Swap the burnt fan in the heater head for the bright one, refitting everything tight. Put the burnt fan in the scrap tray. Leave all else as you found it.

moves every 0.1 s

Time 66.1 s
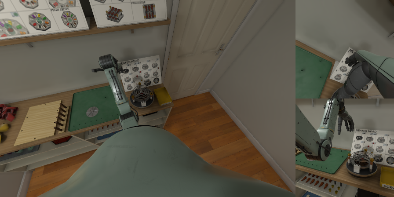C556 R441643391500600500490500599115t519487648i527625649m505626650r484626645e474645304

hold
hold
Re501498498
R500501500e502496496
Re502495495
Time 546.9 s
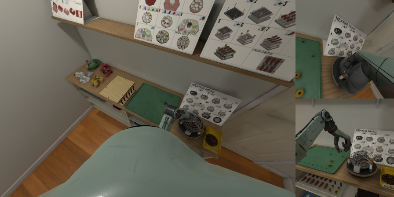C556 R564698333501600499591499541032t520531648i531582650m508582650r486548580e503670246

R460535522501470501500
R464542520501473501500
R466544519501475501500
R469540516501477501500
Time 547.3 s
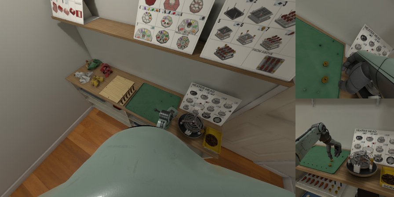C556 R549716342501600499568500574032t520531648i531582650m508582650r486548580e499669238

R474534514501480501500
R481526510501486501500
R488517506501491501500
R494509503
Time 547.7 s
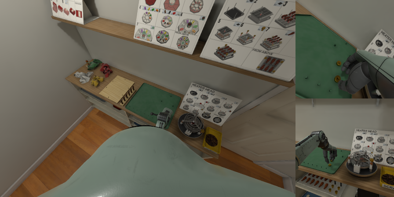C556 R542725346501600499552500585032t520531648i531582650m508582650r486548580e499669237

R498503501501499501500
hold
hold
hold
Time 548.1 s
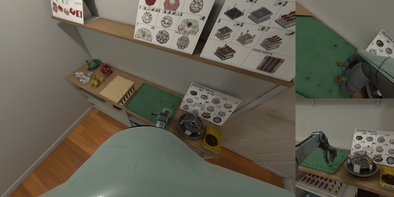C556 R541726346500600500552500585032t520531648i531582650m508582650r486548580e499669237

R499507500
R499513500
R499516500
R499515500
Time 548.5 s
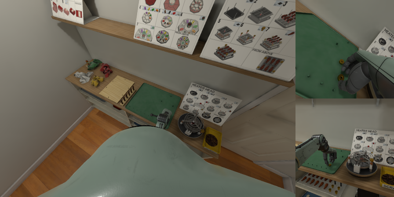C556 R541731346500600500552500585032t520531648i531582650m508582650r486548580e499669237

R500513500
R500510500
R500505500
hold
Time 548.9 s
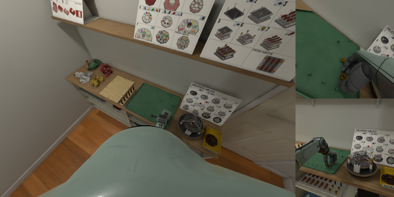C556 R541735346500600500552500585032t520531648i531582650m508582650r486548580e499669237

hold
Rt500502500i500497500m500496500
Rt500504500i500495500m500495500
Ri500495500m500495500
Rt500503500i500495500m500495500
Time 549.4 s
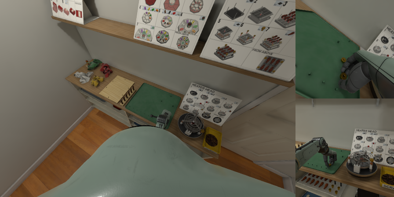C556 R541735346500600500552500585024t520534648i531577650m508576650r486548580e499669237

Rt500503500i500495500m500495500
Rt500503500i500495500m500495500
Rt500499500i500495500m500499500
Rt500502499i500498499m500498499
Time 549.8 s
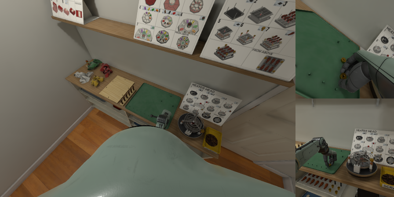C556 R541735346500600500552500585020t520534649i531572650m508573650r486548580e499669237

Rt500509498i499497499m500496498r500500498
Rt501514497i499497499m500495498r500500496
Rt501510498i499497499m500496498
Rt501509498i499495498m500495498r500500496
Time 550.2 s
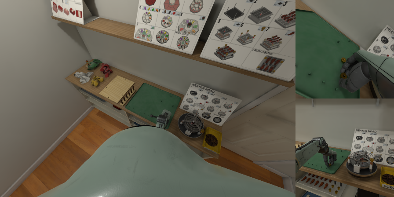C556 R541735346500600500552500585018t520536648i531573650m508573650r486548576e499669237

Rr500500497
Rt500509498r500500497
Rt500510498m499494498r500501497
R500495500r500501497
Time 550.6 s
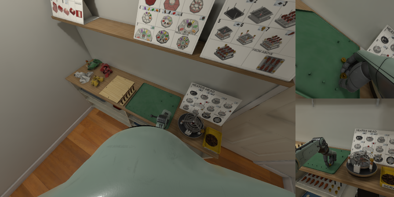C556 R541734346500600500552500585018t520536649i531573650m508572650r486549572e499669237

R500486500t501511497r500501497
R504474500500497500500i499495499r500501497
R511463500500494500500
R520460501500490500500t501512497i499494498r500501498
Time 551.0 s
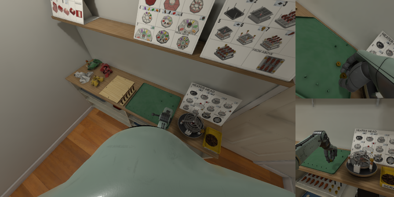C556 R544722346500600500547500588017t520536648i531573650m508572650r486550568e499669238

R528463501500485500500t501513496i499493497m500493497r500502499
R533465501500482500500
R538463501499479500500i499493498
R542461501499477500500
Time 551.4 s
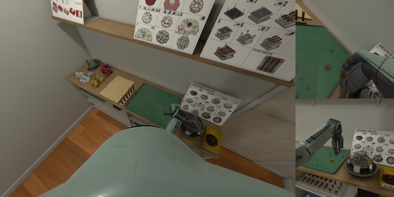C556 R559706346501600500519499598017t520537648i531573650m508572650r486552568e505669247

R546465501499475500500
R549473500499474501500
R549483500500474501500
R548493501500475500500
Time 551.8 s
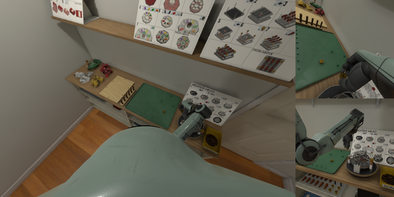C556 R580696346500600501480499598017t520537648i531573650m508572650r486552568e525665263

R546499501499476500500
R541501500499478500500
R536501500500480500500
R534501500500481499500
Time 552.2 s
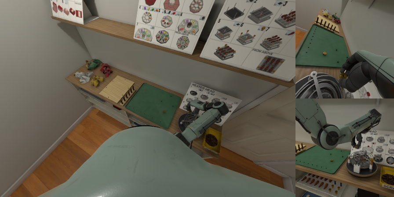C556 R597697346499600500449499586017t520537648i531573650m508572650r486552568e545654274

R532501500500483499500
R527501501500485500500
R525501501500487500500
R524500500500488499500
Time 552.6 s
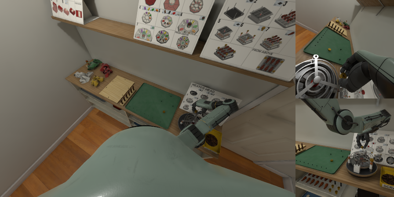C556 R609698347499600500431499572017t520537648i531573650m508572650r486552568e561641281

R521500500500489499500
R517500500500490499500
R510500500
hold
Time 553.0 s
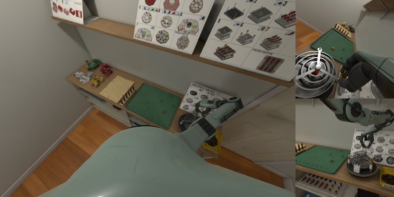C556 R615698347500600500423499564017t520537648i531573650m508572650r486552568e570629286

hold
Rt500513497
hold
hold
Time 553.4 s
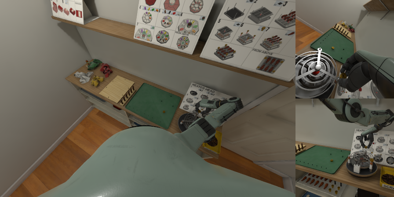C556 R616698347500600501423500564017t520536648i531573650m508572650r486552568e570630286

hold
R500504499
R499508499
R499508500
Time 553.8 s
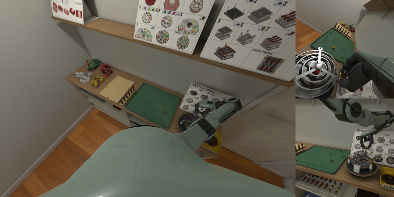C556 R615700347500600500423500564017t520537648i531573650m508572650r486552568e570630286

R500506500
R500505500
R500504500
R500502500
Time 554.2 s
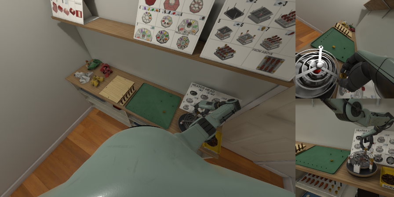C556 R615702347500600500423500564017t520537648i531573650m508572650r486552568e571629286

hold
hold
R500501500
R500502500
R500502500
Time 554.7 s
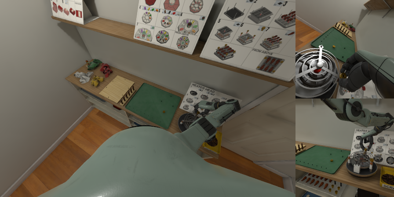C556 R615703347500600500423500564017t520536648i531573650m508572650r486552568e571629286

R500501500500501500500
R500501500500509500500
R500501500500518500500
R500501500500525500500
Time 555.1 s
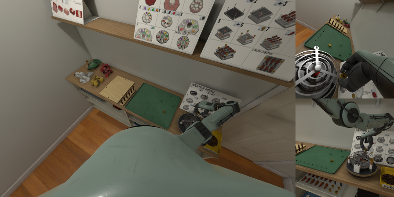C556 R616703347500600500436500577017t520536648i531572650m508572650r486552568e567634283

R500501500500529500500
R500501500500532500500
R500501500500536500500
R500501500500539500500
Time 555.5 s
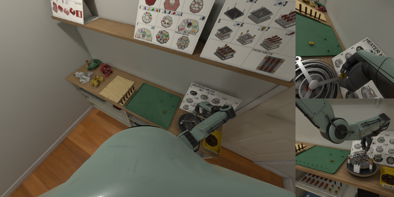C556 R616703347500600500482500598017t520537648i531573650m508572650r486552568e555649275

R500501500500539499500
R500501500500537499500
R500501500501535499500
R500501500501534499500
